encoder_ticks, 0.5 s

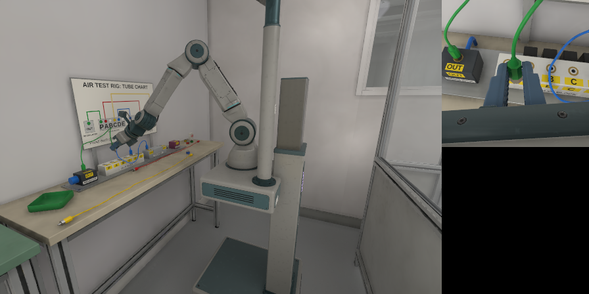R joints -12 27 23 121 52 -33 133, 599 251 146, 81 13 -57, 21 -98 8, 15. Torso joints 467. Base. Camera -229 847 376, 42 -87 -25, -90 -43 -1
1909,2356,2312,3426,2638,1667,3565,15,467,0,0,2048

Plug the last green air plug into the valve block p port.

1916,2518,2344,3345,2478,1468,3717,0,468,0,0,2048
